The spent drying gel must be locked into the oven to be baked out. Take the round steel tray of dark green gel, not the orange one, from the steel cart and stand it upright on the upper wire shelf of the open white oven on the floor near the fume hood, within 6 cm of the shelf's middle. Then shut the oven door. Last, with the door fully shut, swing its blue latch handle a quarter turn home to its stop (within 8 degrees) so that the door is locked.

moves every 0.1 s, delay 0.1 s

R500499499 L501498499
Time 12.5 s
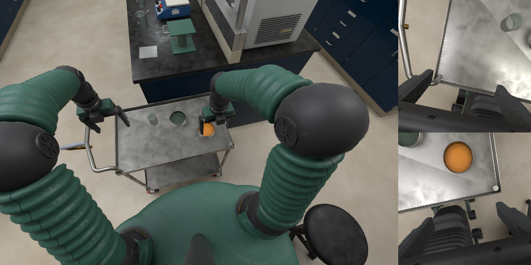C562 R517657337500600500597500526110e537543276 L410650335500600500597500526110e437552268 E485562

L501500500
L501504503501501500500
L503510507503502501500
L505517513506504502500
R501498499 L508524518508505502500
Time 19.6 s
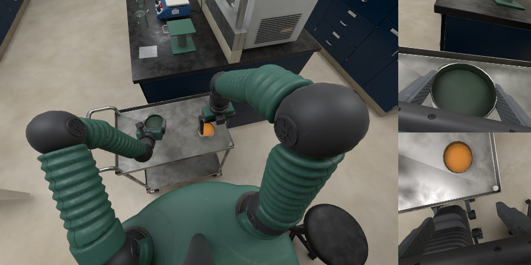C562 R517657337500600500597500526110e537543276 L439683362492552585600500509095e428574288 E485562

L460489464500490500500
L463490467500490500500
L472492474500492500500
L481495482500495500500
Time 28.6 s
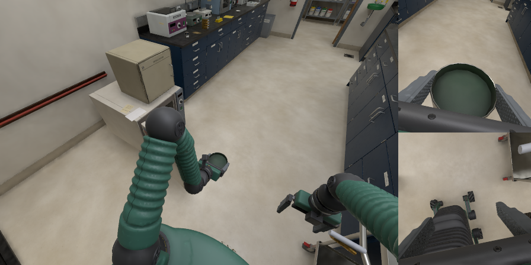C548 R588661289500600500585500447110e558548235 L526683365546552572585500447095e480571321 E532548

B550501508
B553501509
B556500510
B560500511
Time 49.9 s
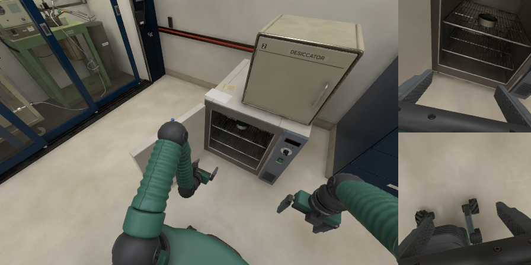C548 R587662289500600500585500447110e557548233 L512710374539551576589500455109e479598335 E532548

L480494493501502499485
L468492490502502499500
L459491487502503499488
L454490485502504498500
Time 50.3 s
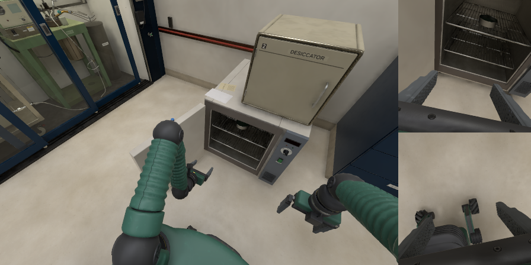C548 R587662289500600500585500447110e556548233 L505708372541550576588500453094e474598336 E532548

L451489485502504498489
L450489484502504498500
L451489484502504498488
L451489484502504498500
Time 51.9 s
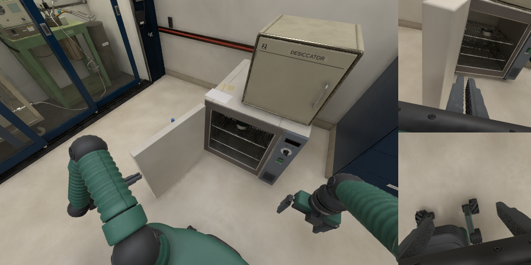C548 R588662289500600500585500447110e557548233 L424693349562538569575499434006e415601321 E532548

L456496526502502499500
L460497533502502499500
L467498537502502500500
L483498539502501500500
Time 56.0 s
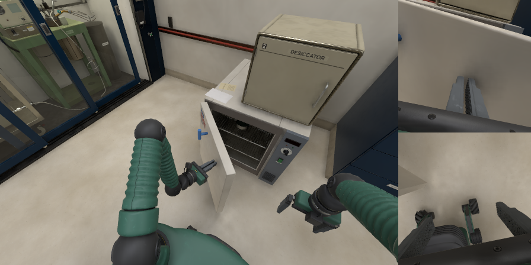C548 R588661289500600500585500447110e557548233 L524691368573525563565500424006e461597336 E532548

L540497527503495498500
L537498528503495498500
L534497530502494497500
L531498530502494497500
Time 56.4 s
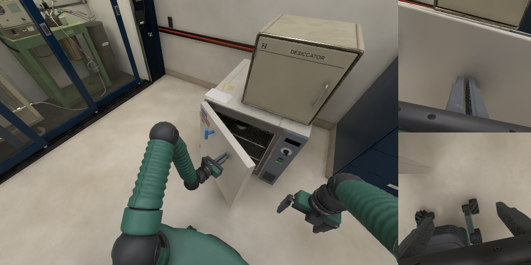C548 R587661289500600500585500447110e556548233 L541691379570520569570500429006e471601337 E532548

L528498530503495498500
L525498529503495499500
L522498528502495498500
L519497526502495498500
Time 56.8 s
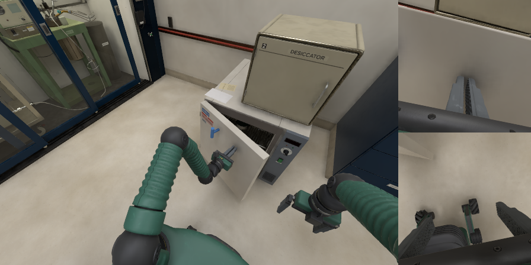C548 R587662289500600500585500447110e556548233 L552690390565516574575500434006e479607337 E532548

L517498525502496499500e509514500
L515498523502497499500
L512498521502497499500
L511498519502497499500
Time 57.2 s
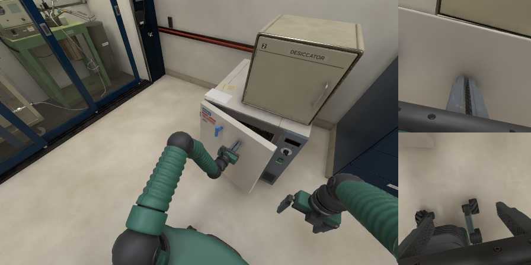C548 R587662289500600500585500447110e556548233 L560690401561512578579500438006e483613337 E532548

L510498519501497499500
L508498517501497499500
L507498515501497499500
L506498513502498500500
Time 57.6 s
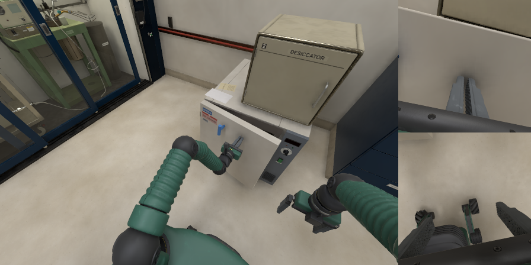C548 R587662289500600500585500447110e556548233 L565691410558509581582499442006e487618336 E532548

L506498513501498500500
L505498513501498499500
L505497513501498499500
L505498512501498500500
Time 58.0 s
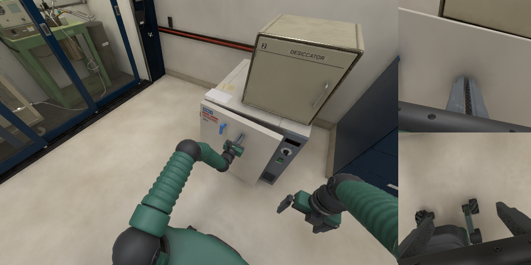C548 R587662289500600500585500447110e556548233 L568690416555507583583500445006e490622335 E532548

L505498510
L503498506
L500498501500499499500
hold
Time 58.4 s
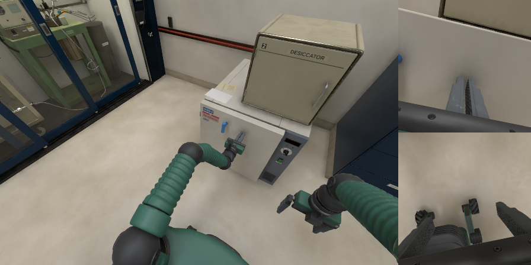C548 R587662289500600500585500447110e556548233 L569690419554506584584500446006e491625334 E532548

L500499499500500500500
hold
hold
L494497494500500500504
L487496487500500500512
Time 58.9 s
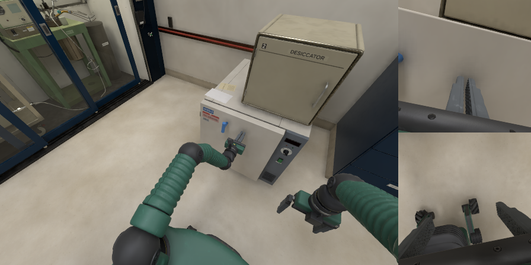C548 R587662289500600500585500447110e556548233 L569690419554506584584500446006e492625334 E532548

L478495481
L472495477501500500511
L465495479
L461494486501500499512e474489507
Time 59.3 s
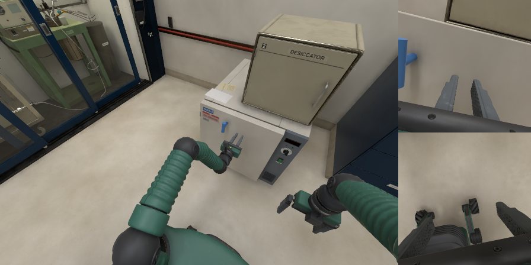C548 R587662289500600500585500447110e556548233 L563689413554507584584500446025e487618336 E532548

L457494500502500498500e472495507
L456494511503500498510
L459495516504500498500
L464496516503500498503
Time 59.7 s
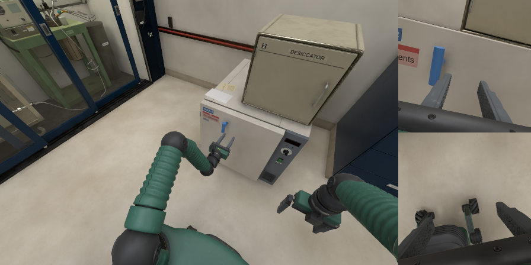C548 R587662289500600500585500447110e556548233 L544688411554504584584500446051e476614339 E532548

L473496513502500499500
L482497508
L491497503
hold
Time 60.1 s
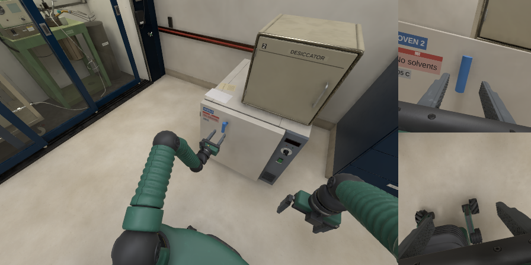C548 R587662289500600500585500447110e557548233 L532687416554500584584500446054e470615339 E532548

L500498500
hold
L501498500501500500497
L506498506
L511498513500499500493
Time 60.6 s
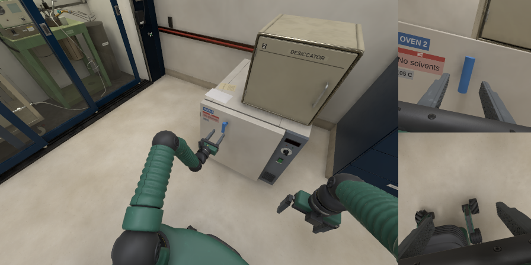C548 R587662289500600500585500447110e557548233 L531686417554500584584500446052e470615340 E532548

L516498520
L518498523500499500492
L516498522
L513498519500500500494
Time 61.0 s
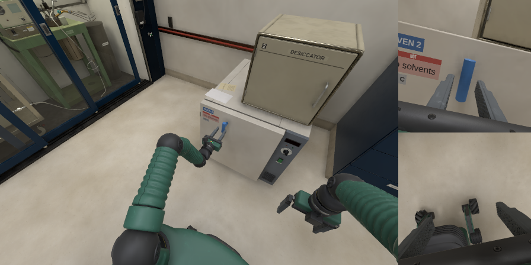C548 R587662289500600500585500447110e557548233 L537687425553500585585500447037e474619339 E532548

L511498516
L509497513
L505498507
hold
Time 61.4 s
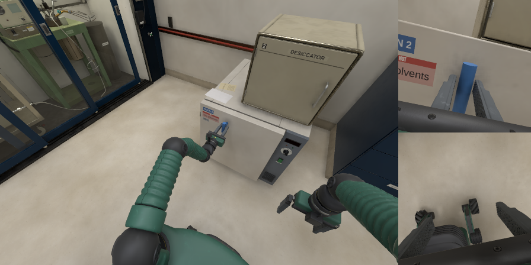C548 R587662289500600500585500447110e556548233 L542686433553499585585500447031e477623339 E532548

hold
L499497499500500500468
hold
L500498499
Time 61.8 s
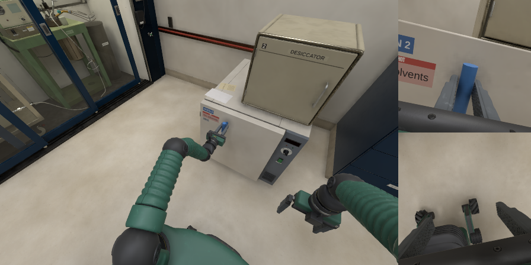C548 R587662289500600500585500447110e556548233 L542686433553500585585500447021e477624339 E532548

hold
L500498499501500501500
L500498499505500507500
L500498499510500515500
L500498499516500524500
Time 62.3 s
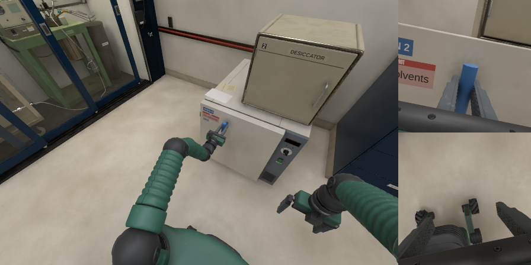C548 R587662289500600500585500447110e557548233 L542686433553500585585507447022e478623339 E532548

L500498499520500532500
L500499499524499538500
L500499499526499541500
L500499499526499542500e518500495
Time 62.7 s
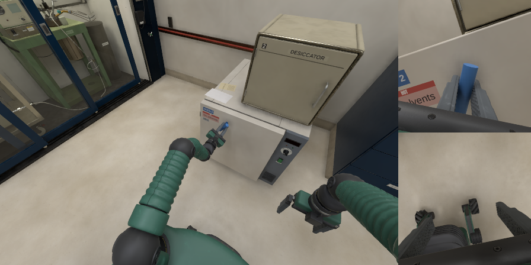C548 R587662289500600500585500447110e556548233 L542686433553499585573552455022e484622337 E532548

L500499499526499541500
L500499499524499538500
L500499500520499533500
L500499500516499525500
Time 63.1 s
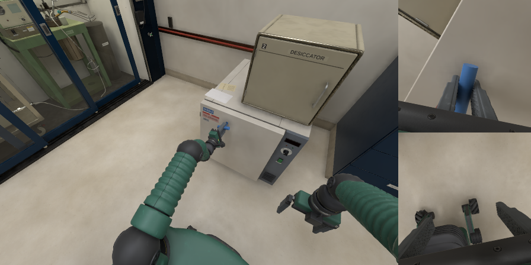C548 R587662289500600500585500447110e556548233 L542686433554499584523596486022e491622334 E532548

L499498500512499518500
L499498500508499513500
L499498500506499509500
L500498500503499506500
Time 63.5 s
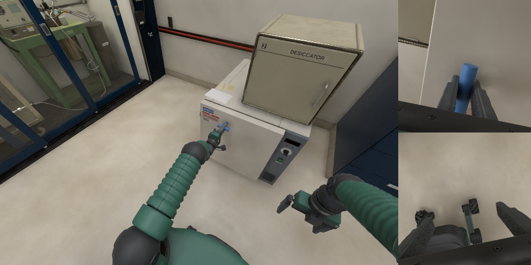C548 R587662289500600500585500447110e556548233 L542686433553499584500600501022e495622333 E532548

hold
hold
L500498499502499503518
hold
